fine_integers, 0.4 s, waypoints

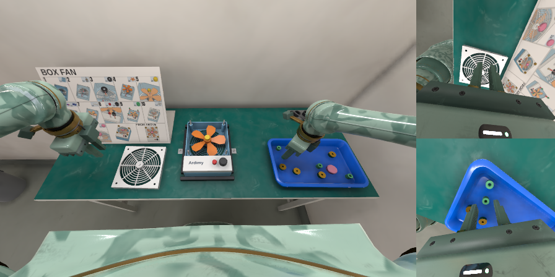R 403 -317 52, 0 0 -100, 70 -72 0, 35. L 378 340 141, -1 0 -100, 100 -1 -1, 16. Base. Camera 153 -1 563, 53 -1 -85, -2 -100 0
40350,-31725,5244,-29087,-11775,-20,3545,37768,34036,14143,-22348,-22034,143,1555,0,0,0

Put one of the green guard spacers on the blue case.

40366,-31711,1854,-29087,-11775,-23,3545,37764,34038,14140,-22348,-22035,145,1555,0,-8,-3
